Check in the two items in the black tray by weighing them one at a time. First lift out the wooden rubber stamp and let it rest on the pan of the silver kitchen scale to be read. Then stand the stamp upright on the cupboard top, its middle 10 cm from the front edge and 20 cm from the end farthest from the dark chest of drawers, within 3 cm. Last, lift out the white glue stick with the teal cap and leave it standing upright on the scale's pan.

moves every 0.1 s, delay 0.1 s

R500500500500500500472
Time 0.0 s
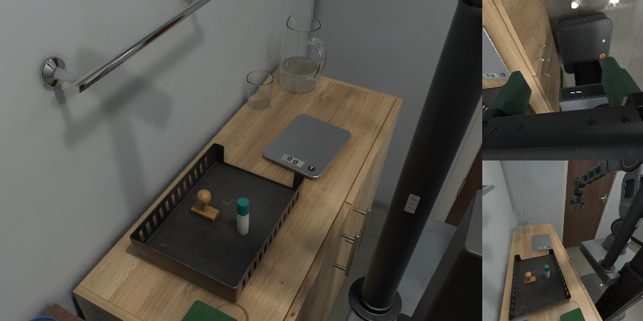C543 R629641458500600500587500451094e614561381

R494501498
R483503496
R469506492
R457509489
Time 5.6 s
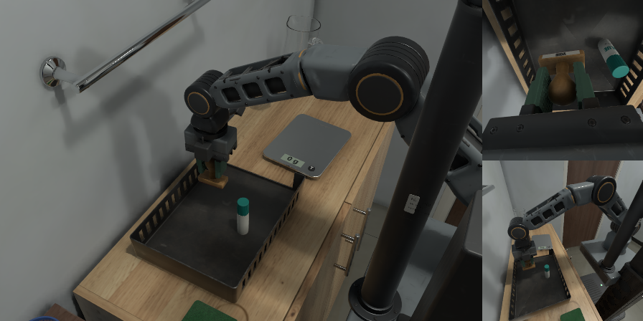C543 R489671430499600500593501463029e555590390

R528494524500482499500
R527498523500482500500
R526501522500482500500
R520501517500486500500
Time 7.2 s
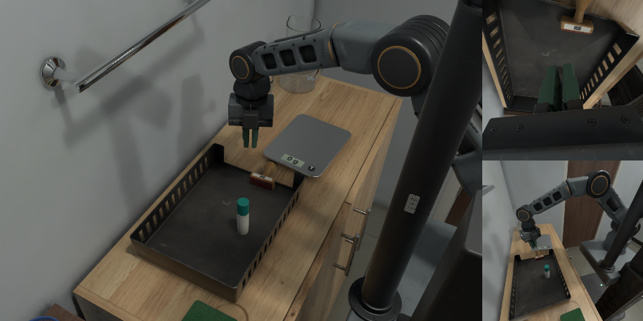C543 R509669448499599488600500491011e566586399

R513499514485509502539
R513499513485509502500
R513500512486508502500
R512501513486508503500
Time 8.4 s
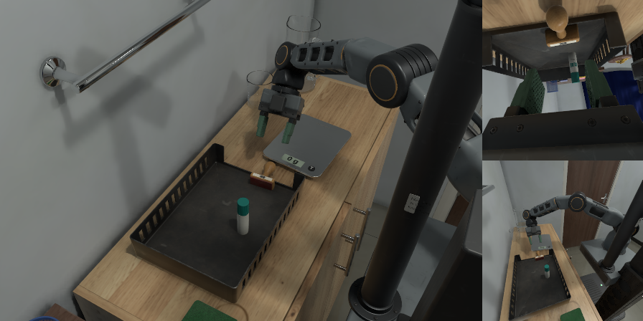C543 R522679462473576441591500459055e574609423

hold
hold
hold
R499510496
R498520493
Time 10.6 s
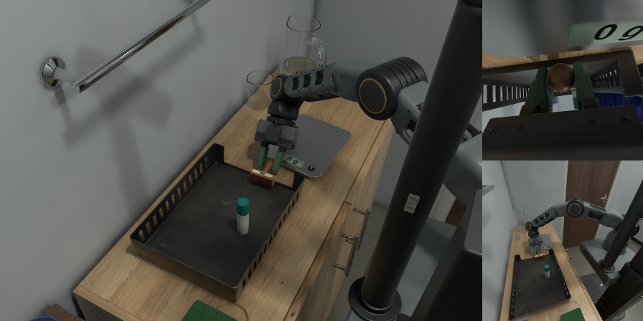C543 R520696457474577441592500460029e571615423

R501458502510500495500
R502467503514500493500
R503473505517500493500
R506476507518500493500
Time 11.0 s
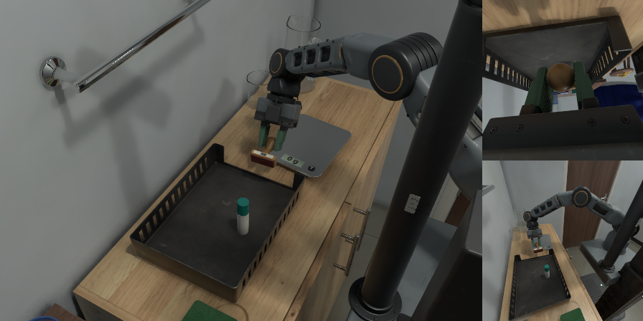C543 R521679457479586453591500460029e572600417

R508479508517500492500
R509482510517500492500
R511485512517500493500
R513486514518500493500
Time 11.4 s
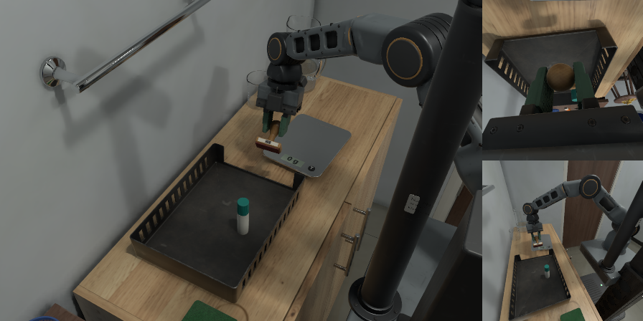C543 R524670461490597477591500459029e574588409

R514489515518500492500
R515492516517500492500
R515494516517500492500
R516496516518500492500
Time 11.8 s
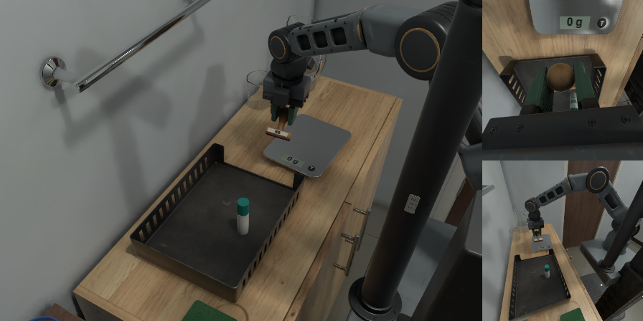C543 R530666467501600502591500459029e576582404

R516497516518500492500
R517498517517500493500
R517499518517500493500
R517500517518500492500
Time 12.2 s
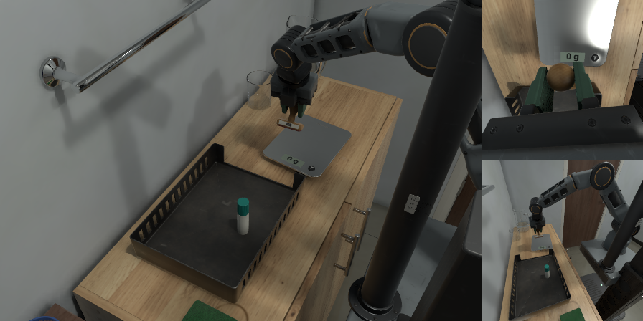C543 R537664474512595528591500459029e577579400

R517501517518500492500
R518503518518501492500
R519508519518501492500
R519514518517500492500
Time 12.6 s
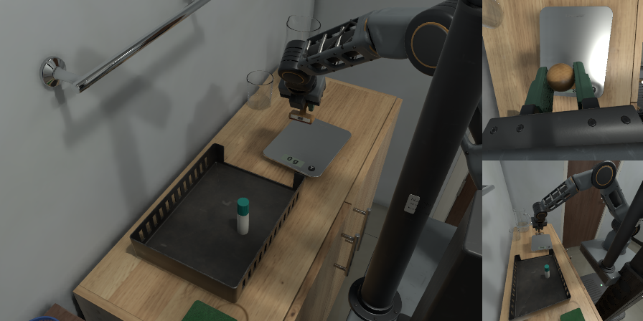C543 R544665482523583551591500459029e577578400

R515523514514500494500
R511530510511500495500
R507531505507500497500
R503524502
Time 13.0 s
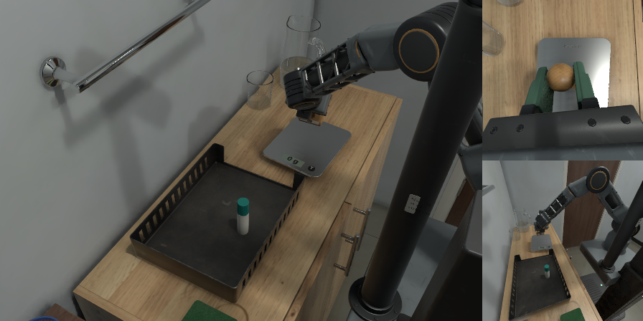C543 R551674488530568567591500459029e574583404

R501513500
hold
hold
hold
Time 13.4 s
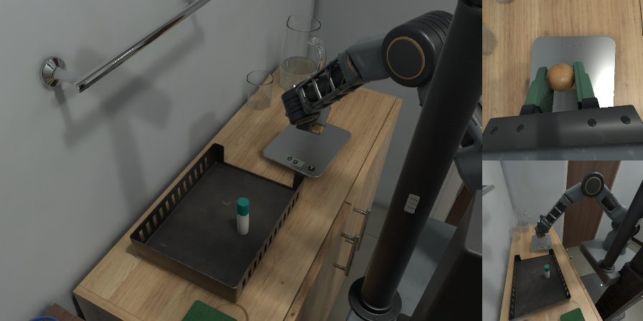C543 R551680488531566569591500459029e572587407

R501506500
R501513500
R500517500
R500516500
R500512500
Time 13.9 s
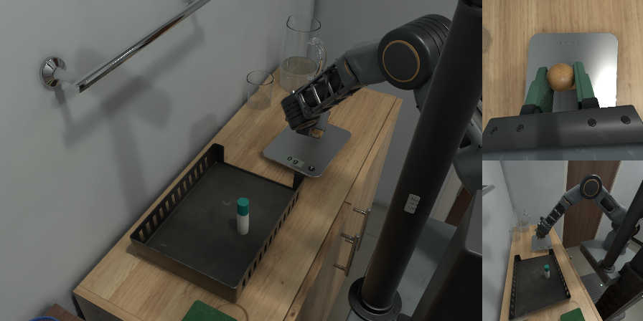C543 R551685489531566569591500459029e571590408

R500509499500500500540
R500505500500500500540
R500502500500500500540
R500501500500500500538
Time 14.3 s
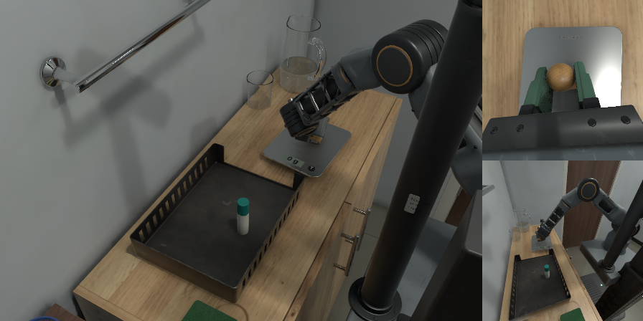C543 R551689489531566569591500459035e570592410

hold
hold
hold
hold
